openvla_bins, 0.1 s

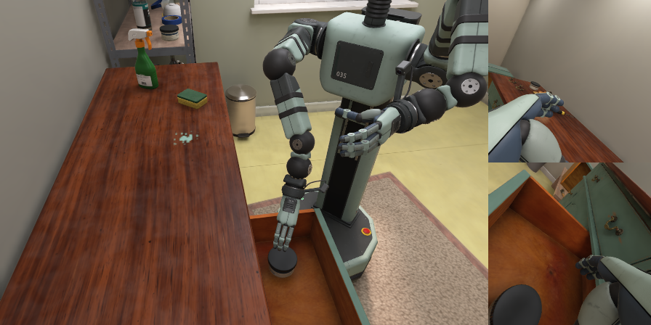R 129 208 924, -5 77 64, -31 60 -74, 81, tips 12 -23 96, 18 102 96, 3 103 97, -10 103 94. L 176 -70 586, -97 0 22, 19 -55 81, 81, tips 12 24 95, 18 -102 96, 4 -103 97, -10 -104 94. Camera 1550, 0 -76 -65

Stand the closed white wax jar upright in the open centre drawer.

128 121 122 128 128 128 255 128 128 128 128 128 128 128 128 128 128 128 128 128 128 128 128 128 128 255 128 128 128 128 128 128 128 128 128 128 128 128
